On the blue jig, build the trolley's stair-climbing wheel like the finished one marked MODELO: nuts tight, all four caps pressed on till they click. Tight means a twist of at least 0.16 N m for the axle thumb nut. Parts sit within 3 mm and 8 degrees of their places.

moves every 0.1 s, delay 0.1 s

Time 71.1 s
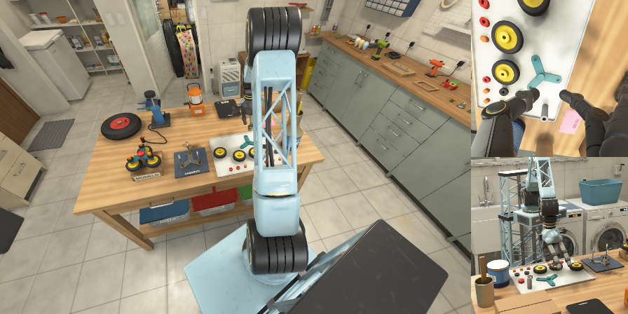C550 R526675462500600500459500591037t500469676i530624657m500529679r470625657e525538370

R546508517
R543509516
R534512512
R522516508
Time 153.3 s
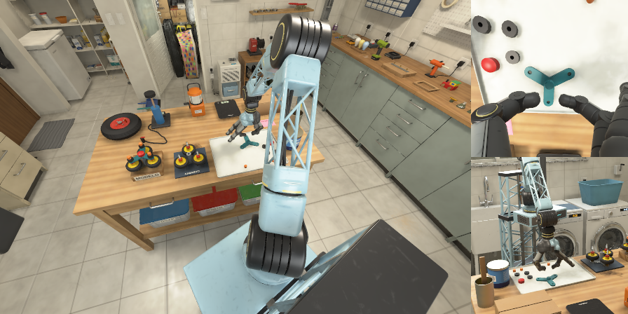C550 R523692454500600499403500476031t500472658i530625657m500526660r470625657e540543374

R500501499
hold
hold
hold
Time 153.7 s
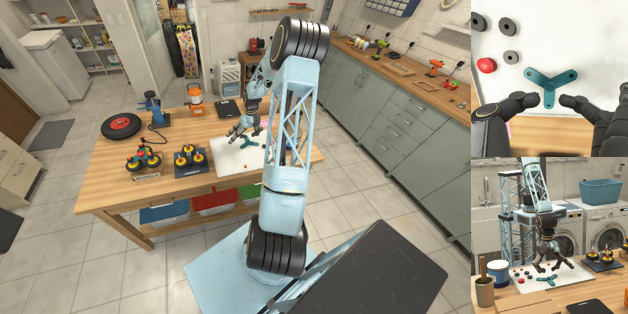C550 R523693454500600500403500475031t500472658i530625657m500526660r470625657e540543374

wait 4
R500508499
R500516499
R500520499
R500519499
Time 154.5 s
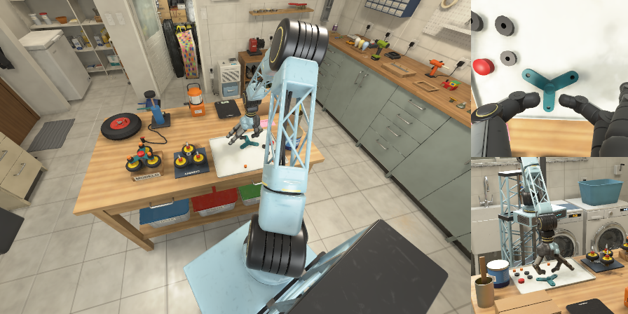C550 R523698454500600500403500475031t500472658i530625657m500526660r470625657e540545376

R500516499
R499511500
R499505500
hold
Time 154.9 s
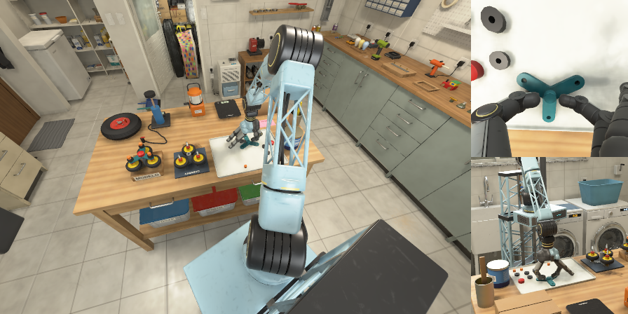C550 R523704454500600500403500475031t500472658i530625657m500526660r470625657e539548379

hold
R500500500t500503500m500496500
Rt500505500m500495500
Rm500495500
Rt500504500m500495500
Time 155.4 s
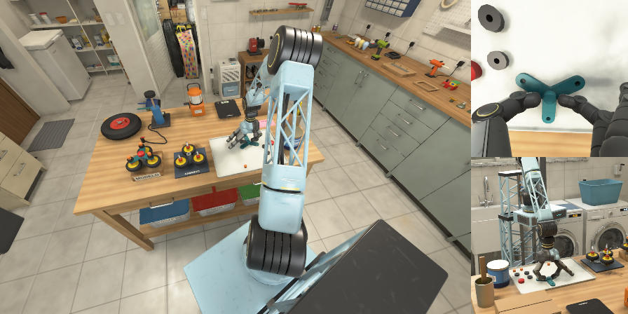C550 R523704454500600500403500475024t500475658i530625657m500523660r470625657e540548379

Rt500503500m500495500
Rt500503500m500495500
Rt500499500m500499500
Rt500502498i500497503m500495497r500498502
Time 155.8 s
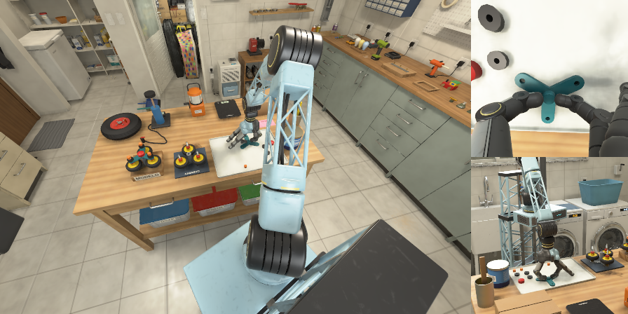C550 R523704454500600500403500475018t500477658i530625657m500519661r470625657e540548379

Rt500505497i500493506m500489494r500494505
Rt500508495i500493506m500486492r500493506
R500499500t500507496i500492506r500492506
R500497500t500509496i500492506m500486493r500492506
